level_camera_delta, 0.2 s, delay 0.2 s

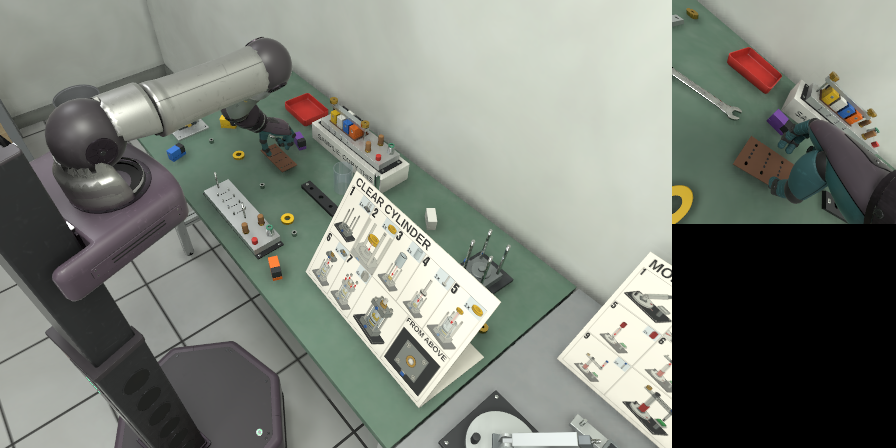R -178 961 1149, 1 100 0, 80 -1 60, 43, tips 15 18 124, 24 76 125, 6 76 125, -10 41 66, -21 39 60. Base. Camera 1009, 0 75 66, 100 0 0

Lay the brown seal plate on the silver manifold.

R501504500501500500501t500500500i500500500m500500500r500500500l500500500
